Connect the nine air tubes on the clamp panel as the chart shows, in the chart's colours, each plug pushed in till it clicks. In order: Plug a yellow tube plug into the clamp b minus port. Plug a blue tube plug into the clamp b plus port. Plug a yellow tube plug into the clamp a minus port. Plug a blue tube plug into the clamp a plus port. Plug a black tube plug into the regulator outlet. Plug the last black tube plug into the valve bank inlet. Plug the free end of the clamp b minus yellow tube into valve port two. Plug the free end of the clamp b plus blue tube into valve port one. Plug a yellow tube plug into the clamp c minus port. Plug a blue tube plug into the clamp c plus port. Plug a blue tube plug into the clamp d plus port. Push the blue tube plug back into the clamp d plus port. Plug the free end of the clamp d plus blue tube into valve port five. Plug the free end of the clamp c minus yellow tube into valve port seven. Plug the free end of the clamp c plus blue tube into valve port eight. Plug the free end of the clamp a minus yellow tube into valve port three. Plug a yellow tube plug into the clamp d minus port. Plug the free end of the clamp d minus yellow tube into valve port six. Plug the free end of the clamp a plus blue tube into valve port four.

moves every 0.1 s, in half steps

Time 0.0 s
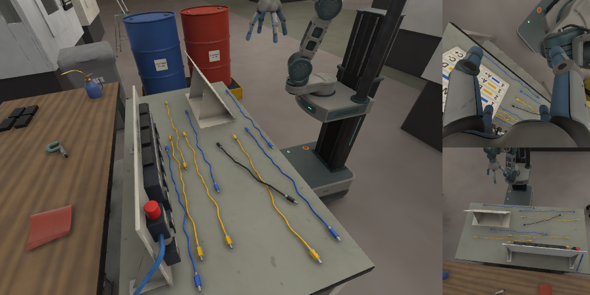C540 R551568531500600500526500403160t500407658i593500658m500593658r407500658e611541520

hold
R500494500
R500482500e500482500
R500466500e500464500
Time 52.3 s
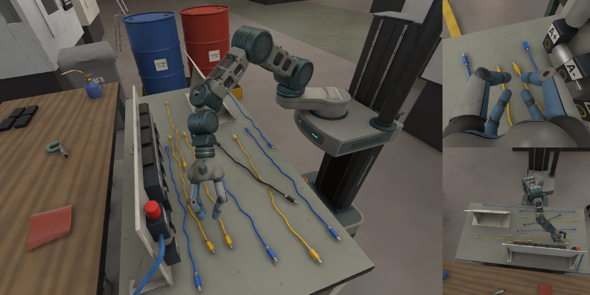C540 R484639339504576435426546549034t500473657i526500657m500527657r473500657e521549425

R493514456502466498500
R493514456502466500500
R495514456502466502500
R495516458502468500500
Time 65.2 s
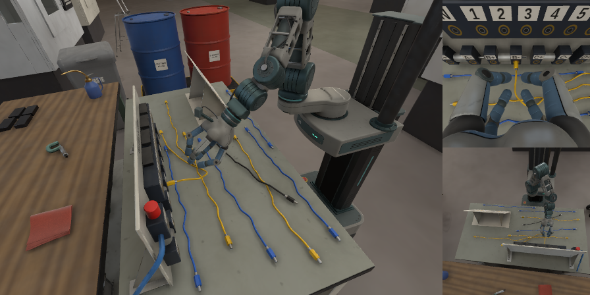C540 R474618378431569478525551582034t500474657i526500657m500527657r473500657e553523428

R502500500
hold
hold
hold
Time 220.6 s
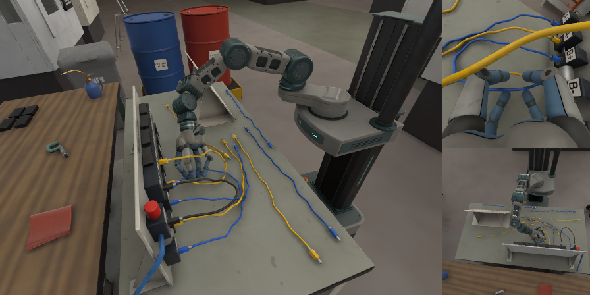C540 R470643383513567427402519500040t500471658i529500658m500530657r470500658e509565458

Rt500506500i494500500m500495500r505500500
Rt500506500i495500500m500495500r505500500
Rt500506500i495500500m500495500r505500500
Rt500506500i494500500m500495500r505500500
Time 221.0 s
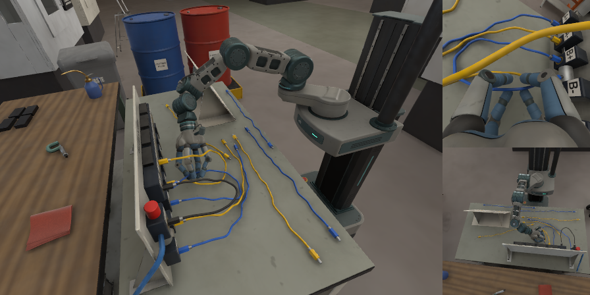C540 R470643383513567427402519500025t500479658i523500658m500523657r477500658e509565458

Rt500506500i494500500m500495500r505500500
Rt500506500i494500500m500495500r505500500
Rt500506500i494500500m500495500r505500500
Rt500506500i494500500m500495500r505500500
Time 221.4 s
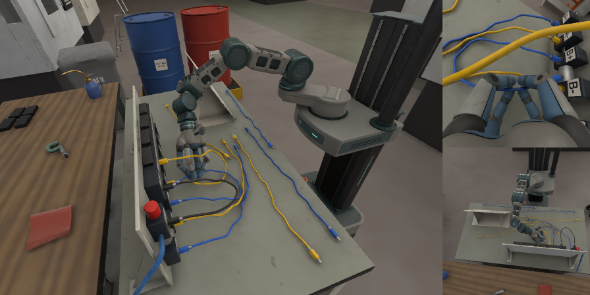C540 R470643383513567427402519500012t500487658i516500658m500517657r483500658e509565458

Rt500506500i494500500m500495500r505500500
Rt500506500i494500500m500495500r505500500
Rt500507499i493500499m500495500r506500500
Rt500508498i492500498m500494499r506500499
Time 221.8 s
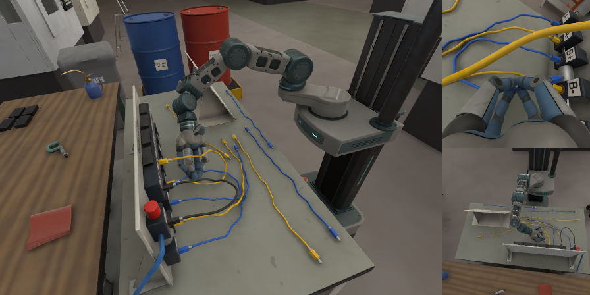C540 R469643383513567427402519500004t500491660i512500660m500513658r486500659e509565458

Ri491500498m500493499r508500499
Rt500506497i490500497m500492498r509500498
Ri489500497m500497498r510500498
Ri492500497r511500497
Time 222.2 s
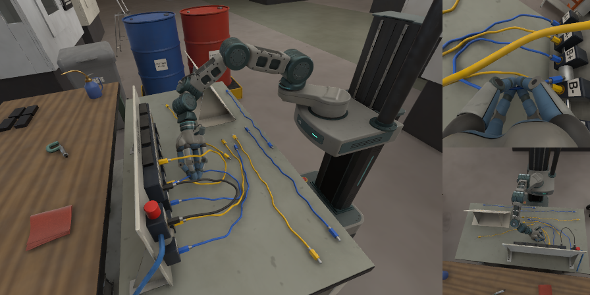C540 R470643383513567427402519500004t500490661i512500661m500513660r488500660e509565458

Rt500512494i485500492m500488494r513500493
Rt500516491i479500487m500481490r519500488
Rt500520489i474500484m500476487r524500484
hold
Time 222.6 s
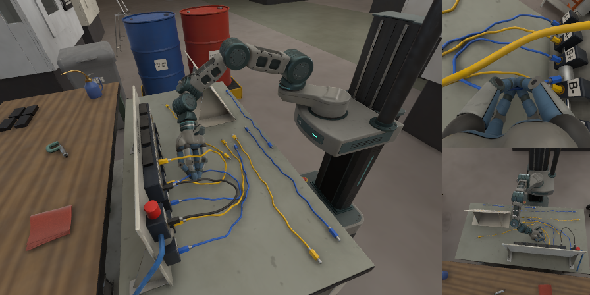C540 R469643383513567427402519500001t500491660i510500660m500511659r489500660e509565458

hold
hold
R500498500t500518490
hold
R498492508500502500500
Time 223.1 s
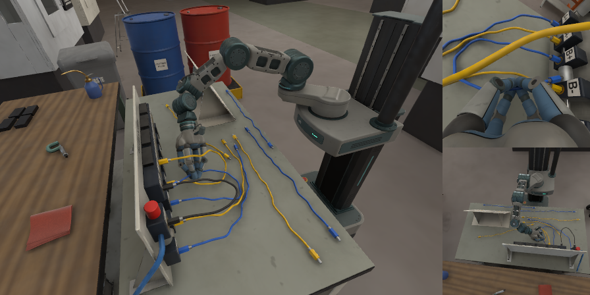C540 R469643383513567427402519500000t500492660i510500660m500511659r489500660e509565458

R495482523500506498500
R492476537501512494500
R491478541502514492500
R494486538502516492500
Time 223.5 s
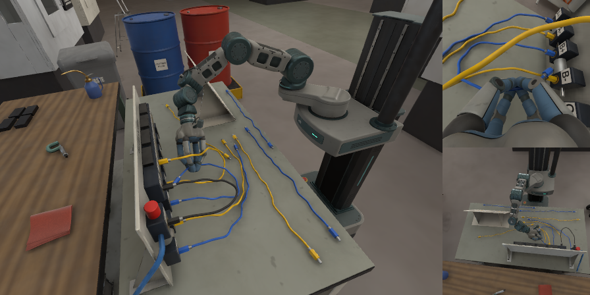C540 R468639389510567427403523507000t500492660i510500660m500511659r489500660e511561462

R495494536502518492500
R497500532502520492500
R498502528502522492500
R501502527502522492500
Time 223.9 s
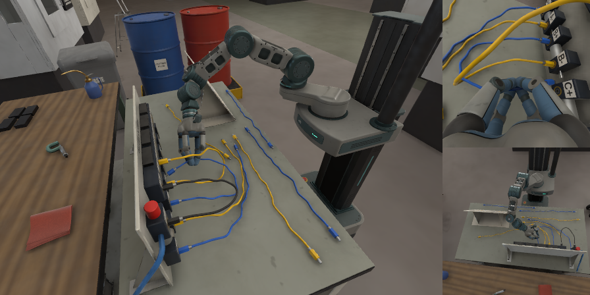C540 R467638396503567426406528521000t500492660i510500660m500511659r489500660e514557467

R499502526502522492500
R498502528502522492500e519486518
R498502528502522492500e519488518
R500502529501522494500e519484516
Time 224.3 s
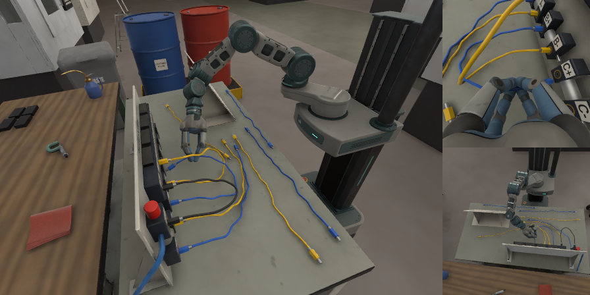C540 R466639402495568427413533536000t500492660i510500660m500511659r489500660e518553471

R499502526501520494500e518484514
R499504526502522492500
R498504528500522492500
R500506529500522492500
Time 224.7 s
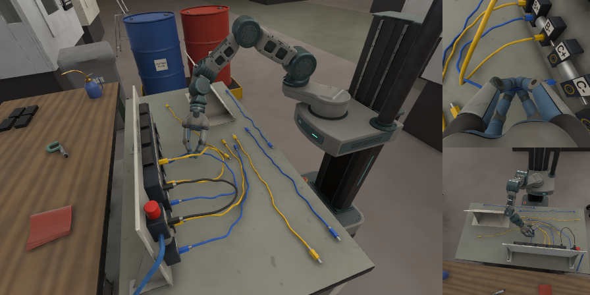C540 R466639407488569429420536548000t500492660i510500660m500511659r489500660e522550474

R501506527499520494500
R503508523501518494500
R504510521501516494500
R502512519499516494500
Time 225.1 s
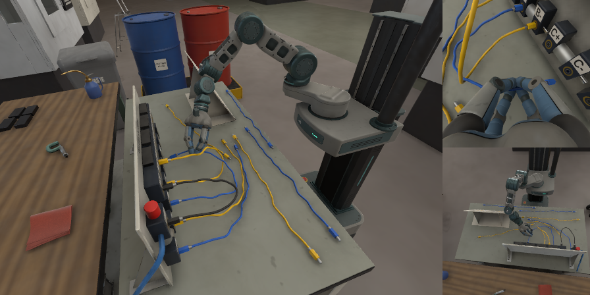C540 R466641413481570431431541560000t500492660i510500660m500511659r489500660e524548476

R504514519499516494500
R506514520499516496500
R506514520499516496500
R506516522499516494500
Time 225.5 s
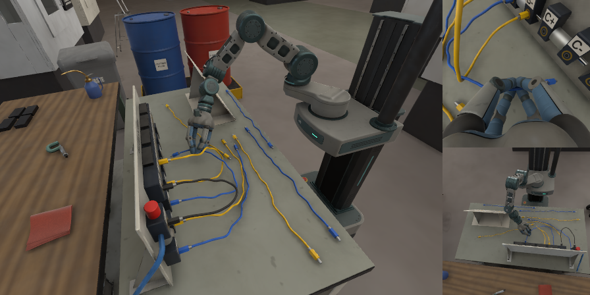C540 R467644417475570433440544567000t500492660i510500660m500511659r489500660e525547477

R504516519499516494500
R504516519499516496500
R506516518499516496500
R506516520499516494500
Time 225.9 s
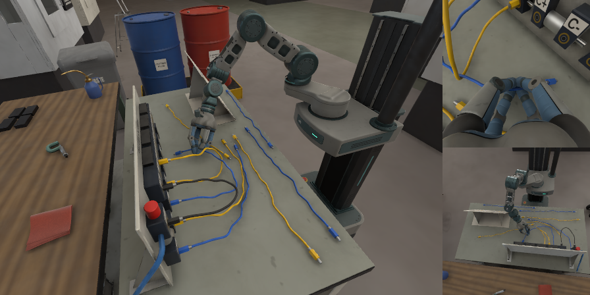C540 R468648421471570435450547573000t500492660i510500660m500511659r489500660e526547478

R504514519499516496500
R504514521499516496500
R506514520499516496500
R505510513499512496500
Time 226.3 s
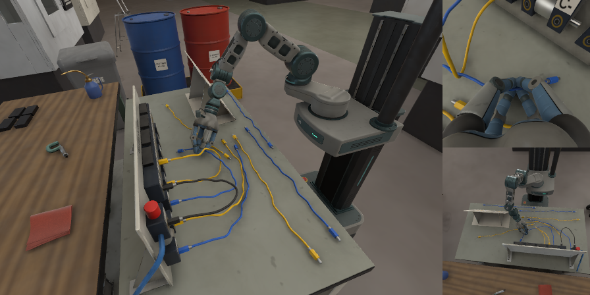C540 R469651425466571438461549578000t500492660i510500660m500511659r489500660e527547479

R503506507
hold
hold
hold
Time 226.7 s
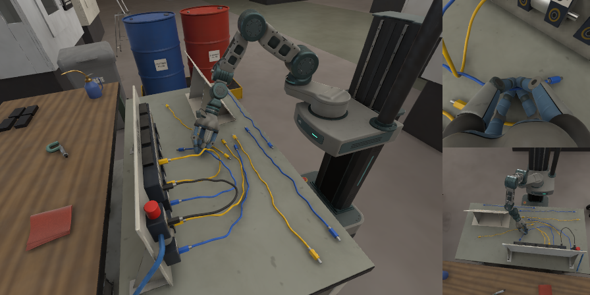C540 R469652426465571439463550579000t500492660i510500660m500511659r489500660e527547480

Ri475500485r523500486
Rt500510493i484500489m500487491r514500490
Rt500494497i502500495m500503497r497500496
Rt500484498i516500498m500514499r486500498
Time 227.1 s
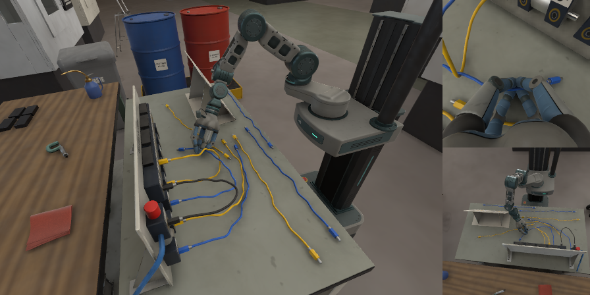C540 R469652426465571439463550579003t500490658i511500659m500512657r488500658e527547480

Rt500483499i516500498m500516500r485500499
Rt500486500i513500500m500514501
Rt500495500i505500500m500506500
hold
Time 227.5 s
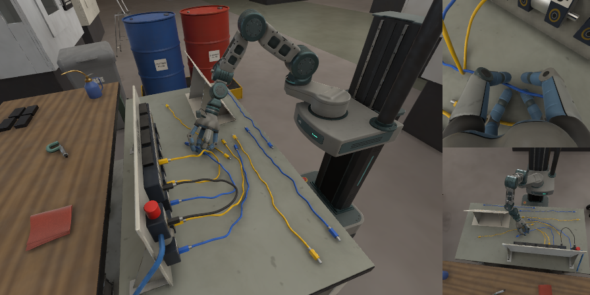C540 R469651426465571439463550579034t500473657i526500657m500526657r474500657e527547480

R500500500t500501500
Rt500502499i496500499m500497499r503500499
R500498500t500504498i493500497m500494498r506500498
Rt500502499i495500498m500495499r505500499
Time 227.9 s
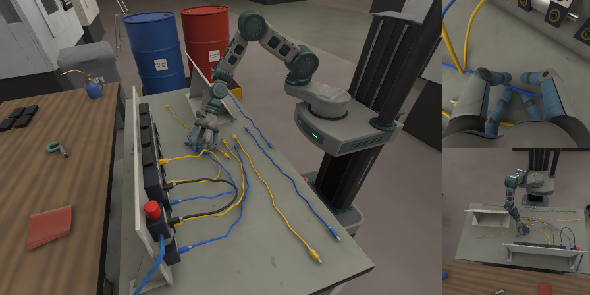C540 R469651426465571439463550579032t500474657i525500657m500525657r475500657e527547480

R500496500
R502492500505500497500m500499500
R504486503509500494500t500501500
R503482505511500494500
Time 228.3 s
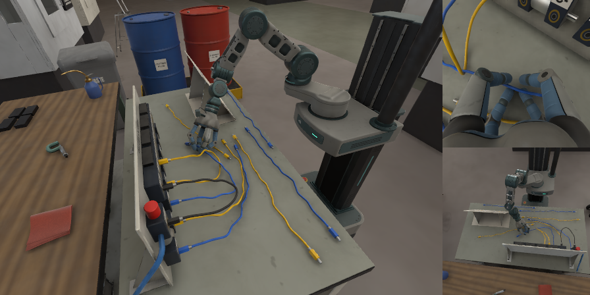C540 R469650426467574441464548580027t500476656i521500655m500522656r479500656e528544479

R503482507511500494500
R505482507512502492500r499500500
R506476509512504492500t500499501i501500501m500501501
R509464514507510495500i502500502m500502501r498500501
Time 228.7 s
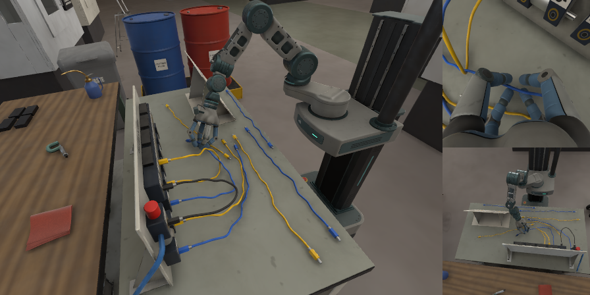C540 R470646428469580448468543584027t500476656i521500656m500522656r479500656e532539477

R512454521502518498500i502500501
R512458519500524500500e552468507
R510472512500528502500
R508484510498528502500
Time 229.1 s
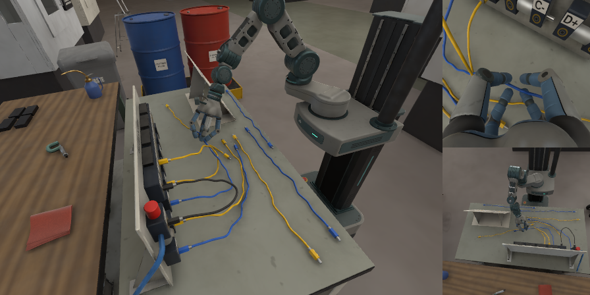C540 R473638432462580454482542589029t500475657i523500657m500524657r477500657e542532477

R505490507497530504500t500498501i503500501m500503501r496500501
R503492507497530504500
R505492505499530504500t500499500
R505492505500530502500
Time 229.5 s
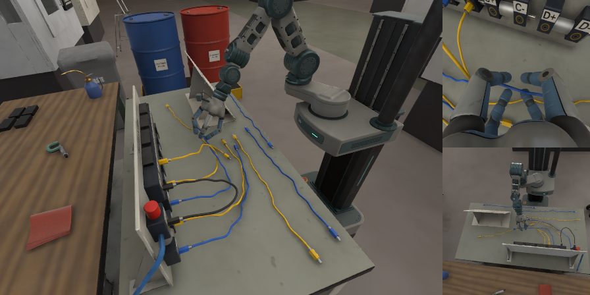C540 R473636434452578460498544590033t500474658i525500657m500526658r474500657e547529475

R505492503500530502500i501500500
R503494505499530504500
R505494505499530504500
R505494507500530502500
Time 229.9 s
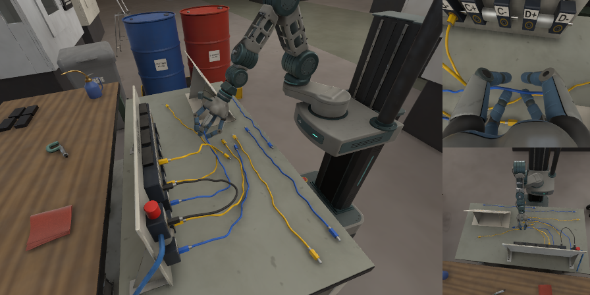C540 R474634435442577473519546587034t500474657i526500657m500526658r474500658e550526470

R505492505500530502500
R505494505499530504500
R503492505501530504500
R504494503502524502500
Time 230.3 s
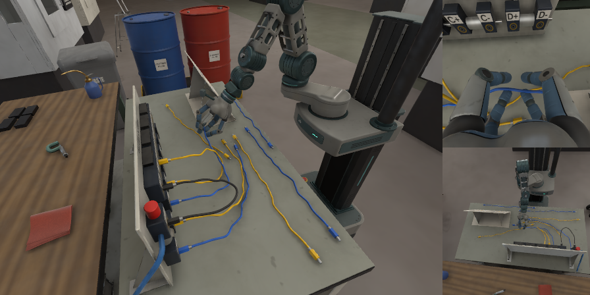C540 R475633437436575485536547581034t500474657i526500657m500526658r474500658e553524464

R502496502502516502500e505502485
R502498502500510502500
R502498502500508502500
hold
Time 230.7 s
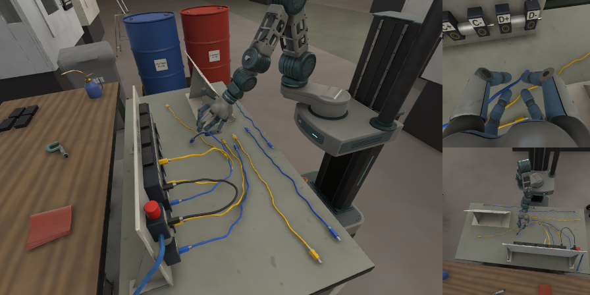C540 R475632438434574491543548577034t500474657i526500657m500526658r473500658e553524462

hold
hold
R500500500500502500500
R500500500
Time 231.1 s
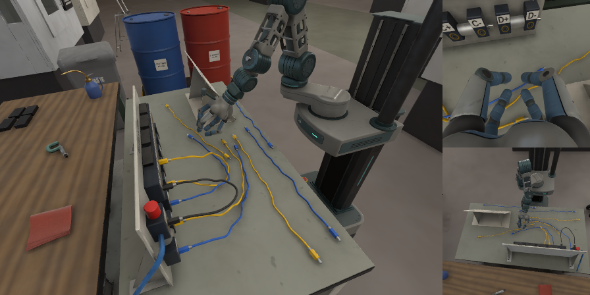C540 R475632438433574492544548576034t500474657i526500657m500526658r473500658e553524461

hold
hold
hold
R496498499516490501500
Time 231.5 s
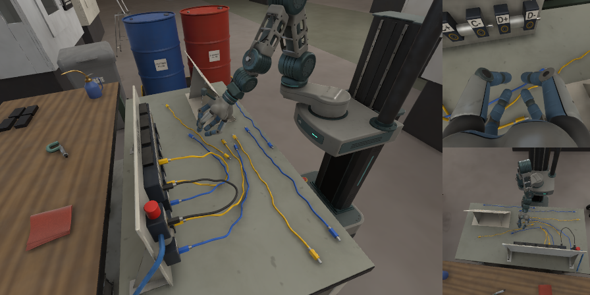C540 R475632438433574492544548576034t500474657i526500657m500526658r473500658e553524461

R494498501535480501500
R494498501547468502500
R496498501553456501500
R496500501557450500500
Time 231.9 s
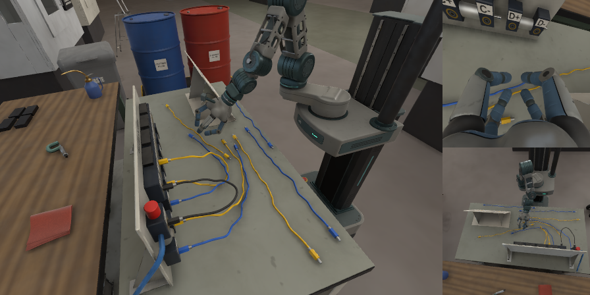C540 R474632438434575500524521595034t500474657i526500657m500526658r473500658e552525458

R496500501557448500500
R494500499556448497500
R496498501556448495500
R494498501556450495500e498506491
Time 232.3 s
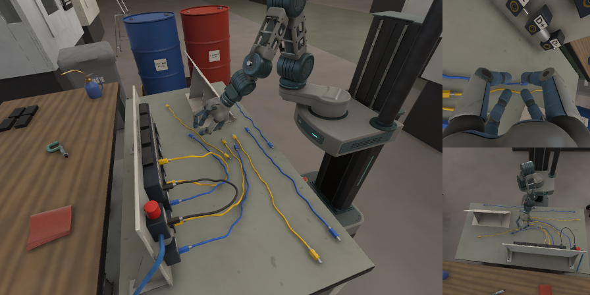C540 R473632438434575505486481597034t500474657i526500657m500526658r473500658e551525455

R494500499556450495500
R496500501555448493500
R494500499555448491500
R494500501555448489500
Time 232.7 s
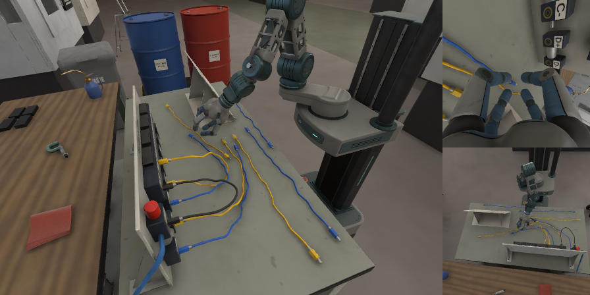C540 R472632438434574511452447570034t500474657i526500657m500526658r473500658e550526452

R494500501555448489500
R494500499555448489500
R494500499556450487500
R494500499554450487500
